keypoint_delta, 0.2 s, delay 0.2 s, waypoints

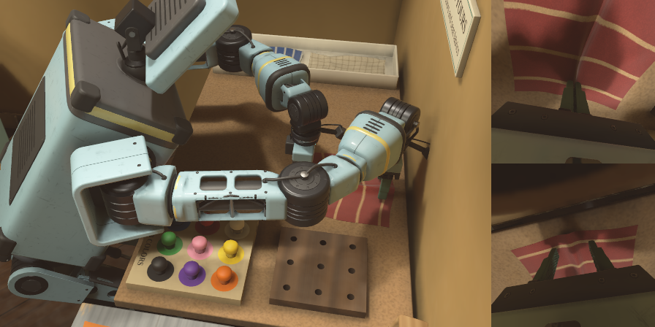R 326 908 914, 0 100 1, -17 1 -98, 58. L 135 916 956, 1 100 0, -19 0 -98, 2. Base. Camera 1730, -1 67 74, 100 1 0

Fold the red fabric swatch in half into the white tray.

R498499502502499505499499494 L501503502497500493499501502 B500501500
